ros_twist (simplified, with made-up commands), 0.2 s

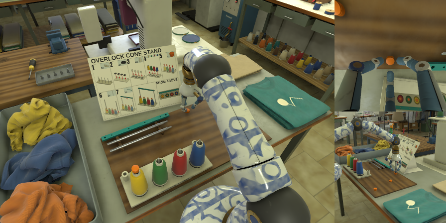R 634 -170 48, 0 1 -100, 51 86 0, 34, tips 0 -25 147, 22 13 146, -22 13 146. Base. Camera 28 261 732, 63 -33 -70, -47 -88 -1

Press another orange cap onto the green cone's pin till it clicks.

twist: {linear: {x: -0.003, y: -0.002, z: -0.071}, angular: {x: 0.00, y: 0.00, z: 0.00}}
gripper: {position: 0.034}
thumb: {thumb_x: 0.000, thumb_y: 0.000, thumb_z: 0.000}
index: {index_x: 0.000, index_y: 0.000, index_z: 0.000}
middle: {middle_x: 0.000, middle_y: 0.000, middle_z: 0.000}
cmd_vel: {linear: {x: 0.000, y: 0.000}, angular: {z: 0.00}}
